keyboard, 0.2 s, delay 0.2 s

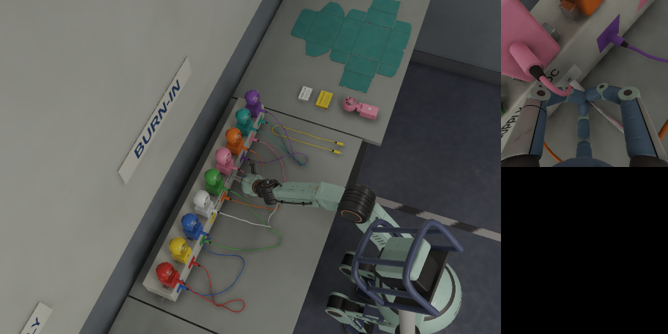R -117 1829 929, -48 68 56, 79 61 -6, 1, tips 0 -7 130, 9 3 133, -9 3 134. Base. Camera 1868, -4 88 47, 100 4 0

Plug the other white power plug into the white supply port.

> a4 w1 x1 thumb 0 1 -1 index -3 -1 -2 middle 3 -1 -2
